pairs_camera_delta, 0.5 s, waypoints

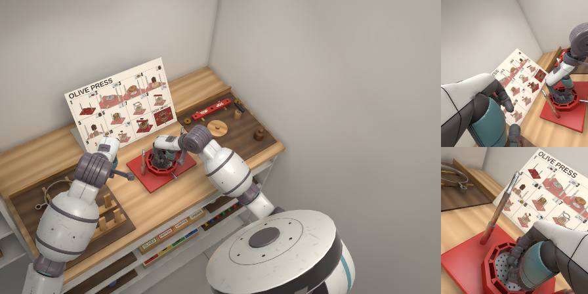R -234 53 1648, -20 58 79, -83 -53 18, 3, tips 21 46 153, 34 73 155, 8 65 154. L -363 53 1351, -16 42 89, 1 91 -42, 14, tips 24 -34 134, 26 -83 135, 8 -54 93. Base. Camera 1430, 15 -58 -80

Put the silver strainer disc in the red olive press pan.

R: position x=+4 y=-10 z=-11 rotation rx=+0.0 ry=-0.3 rz=-0.4 grip=+8 thumb thumb_x=+0 thumb_y=-5 thumb_z=+0 index index_x=-1 index_y=+6 index_z=-1 middle middle_x=+0 middle_y=+8 middle_z=+1 | L: position x=+0 y=+0 z=+0 grip=+1 thumb thumb_x=+0 thumb_y=+0 thumb_z=+0 index index_x=+0 index_y=+0 index_z=+0 middle middle_x=+1 middle_y=+0 middle_z=+0 | base forward=+0 left=+0 turn_left=+0.0
